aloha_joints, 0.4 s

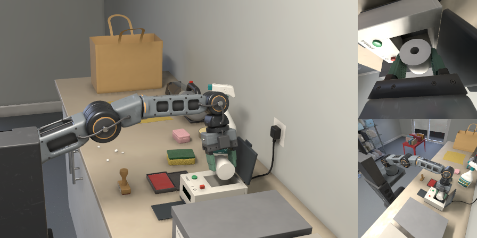R joints 90 64 29 -18 84 93, 4 -647 135, -31 -7 -95, -1 -100 7, 55. Torso joints 521. Camera -1271 -56 876, 87 -31 -39, -32 -95 3
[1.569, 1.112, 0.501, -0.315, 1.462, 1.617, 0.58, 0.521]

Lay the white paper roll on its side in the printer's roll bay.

[1.568, 1.139, 0.480, -0.322, 1.476, 1.604, 0.51, 0.521]
